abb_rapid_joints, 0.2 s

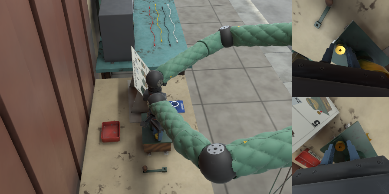R joints 61 43 -75 89 -111 84 152, 833 -258 141, 0 0 -100, -95 30 0, 36. L joints 78 15 -101 81 -100 74 103, 810 -84 141, 0 0 -100, 56 -83 0, 36. Torso joints 845. Camera 748 927 1220, 8 -77 -64, -100 -9 -3
T_ROB_R: MoveAbsJ [61.0,42.5,-74.9,89.3,-111.5,84.3,152.5], vmax, fine, tool0;
T_ROB_R: g_MoveTo 36.3;
T_ROB_L: MoveAbsJ [78.1,15.3,-101.2,81.4,-100.1,74.1,103.0], vmax, fine, tool0;
T_ROB_L: g_MoveTo 35.8;
Set_torso [845.3];

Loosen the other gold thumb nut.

T_ROB_R: MoveAbsJ [61.0,42.5,-74.9,89.2,-111.4,84.3,152.3], vmax, fine, tool0;
T_ROB_L: MoveAbsJ [78.4,15.3,-101.5,81.4,-99.8,74.0,96.3], vmax, fine, tool0;
